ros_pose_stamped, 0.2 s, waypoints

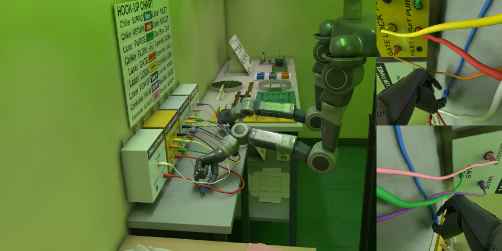R 536 -386 19, 4 -71 -71, 100 -1 6, 10, tips 15 29 124, 15 65 126, 7 44 74, -10 40 66, -22 39 59. L 541 235 27, 7 71 -71, -100 4 -6, 11, tips 15 -29 124, 15 -65 125, 7 -44 74, -10 -40 66, -22 -39 59. Base. Camera 266 1499 730, 23 -91 -34, -97 -21 -8
right_pose: {position: {x: 0.5356, y: -0.3858, z: 0.0187}, orientation: {x: 0.665, y: 0.641, z: -0.252, w: 0.289}}
right_gripper: {position: 0.0105}
right_thumb: {thumb_x: 0.0148, thumb_y: 0.0288, thumb_z: 0.1242}
right_index: {index_x: 0.0151, index_y: 0.0647, index_z: 0.1256}
right_middle: {middle_x: 0.0067, middle_y: 0.0440, middle_z: 0.0743}
right_ring: {ring_x: -0.0099, ring_y: 0.0405, ring_z: 0.0657}
right_little: {little_x: -0.0216, little_y: 0.0394, little_z: 0.0594}
left_pose: {position: {x: 0.5408, y: 0.2352, z: 0.0267}, orientation: {x: -0.649, y: 0.657, z: 0.245, w: 0.295}}
left_gripper: {position: 0.0105}
left_thumb: {thumb_x: 0.0149, thumb_y: -0.0288, thumb_z: 0.1241}
left_index: {index_x: 0.0155, index_y: -0.0650, index_z: 0.1254}
left_middle: {middle_x: 0.0066, middle_y: -0.0437, middle_z: 0.0740}
left_ring: {ring_x: -0.0098, ring_y: -0.0404, ring_z: 0.0657}
left_little: {little_x: -0.0216, little_y: -0.0395, little_z: 0.0594}
base: {forward: 0.0000, left: 0.0000, turn_left: 0.000}

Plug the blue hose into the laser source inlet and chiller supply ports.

right_pose: {position: {x: 0.5358, y: -0.3854, z: 0.0149}, orientation: {x: 0.665, y: 0.641, z: -0.252, w: 0.290}}
right_gripper: {position: 0.0103}
right_thumb: {thumb_x: 0.0147, thumb_y: 0.0284, thumb_z: 0.1242}
right_index: {index_x: 0.0150, index_y: 0.0645, index_z: 0.1256}
right_middle: {middle_x: 0.0066, middle_y: 0.0440, middle_z: 0.0745}
right_ring: {ring_x: -0.0099, ring_y: 0.0404, ring_z: 0.0652}
right_little: {little_x: -0.0214, little_y: 0.0392, little_z: 0.0589}
left_pose: {position: {x: 0.5413, y: 0.2392, z: 0.0191}, orientation: {x: -0.649, y: 0.657, z: 0.244, w: 0.296}}
left_gripper: {position: 0.0104}
left_thumb: {thumb_x: 0.0149, thumb_y: -0.0286, thumb_z: 0.1242}
left_index: {index_x: 0.0153, index_y: -0.0653, index_z: 0.1253}
left_middle: {middle_x: 0.0066, middle_y: -0.0436, middle_z: 0.0741}
left_ring: {ring_x: -0.0099, ring_y: -0.0404, ring_z: 0.0658}
left_little: {little_x: -0.0211, little_y: -0.0396, little_z: 0.0587}
base: {forward: 0.0001, left: 0.0000, turn_left: 0.000}
